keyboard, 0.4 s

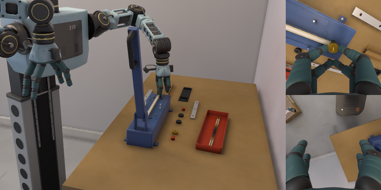R -269 336 855, 0 100 0, 57 0 82, 112, tips 19 -66 131, 19 66 131, -19 66 131, -19 -66 131. L 114 541 1369, 9 100 1, -14 0 99, 19, tips 18 17 130, 19 -18 131, -19 -6 127, -19 6 127. Base. Camera 640, 1 38 92, 100 -3 0

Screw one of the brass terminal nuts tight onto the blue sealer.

L> a4 f1 s14 e46 x16 thumb 0 5 3 index 0 -6 5 middle 0 -8 6 ring 0 8 6
